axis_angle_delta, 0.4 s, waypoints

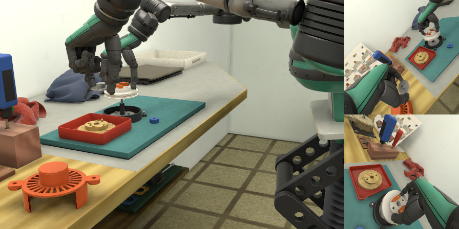R 569 23 109, 0 3 -100, 94 35 2, 37, tips 15 6 125, 15 70 126, 7 45 62, -10 43 56, -22 42 51. L 479 325 178, 0 1 -100, -90 43 1, 21, tips 15 -21 124, 15 -71 125, 6 -43 71, -10 -41 63, -21 -40 57. Base. Camera 170 1009 339, 24 -93 -28, -97 -24 -2

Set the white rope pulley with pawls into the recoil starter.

right position: -0.1 0.0 -2.4; gripper: 2.1; thumb: 0.1 1.2 0.0; index: 0.1 -1.1 -0.3; middle: 0.0 0.0 0.0; ring: 0.0 0.0 0.0; little: 0.0 0.0 0.0
left position: 0.0 0.0 0.0; gripper: 0.6; thumb: 0.0 -0.3 -0.1; index: 0.0 0.3 -0.1; middle: 0.0 0.0 0.0; ring: 0.0 0.0 0.0; little: 0.1 0.0 0.0
base: 0.0 0.0 0.0
